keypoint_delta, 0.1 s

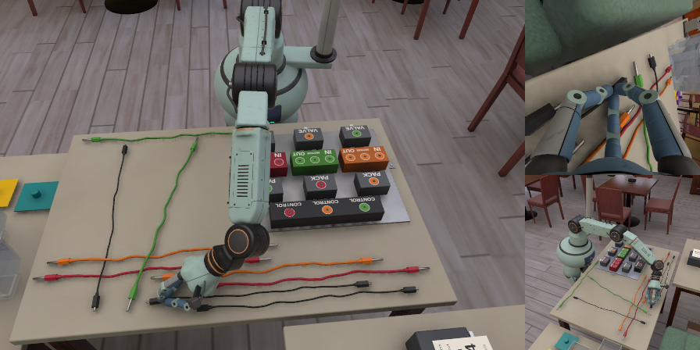R -208 869 364, -74 64 -23, -56 -38 73, 4, tips 0 -8 146, 10 6 148, -8 7 147. Base. Camera 884, 1 76 65, 100 -1 0

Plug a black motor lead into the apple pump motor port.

R499504501497499504502503497t500503500i500499499m499498499 B500500500
